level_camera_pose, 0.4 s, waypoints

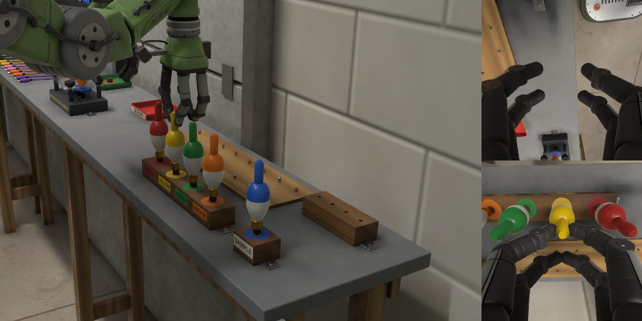R -97 359 1147, 0 100 0, -53 0 85, 9, tips 18 -11 146, 18 14 146, -18 6 144, -18 -7 144. L -260 322 1299, 0 100 0, -91 0 -41, 42, tips 19 29 147, 18 -29 147, -18 -29 146, -18 29 147. Base. Camera 500, 1 36 93, 100 -2 0
R476590537500600500447500585009t500500500i500500500m500500500r500500500 L435581575500600500409500459042t500500500i500500500m500500500r500500500 B500500500

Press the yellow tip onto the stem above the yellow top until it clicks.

R476590537500600500447500585021t500492500i500507500m500509501r500493501 Lt500501500m500501500
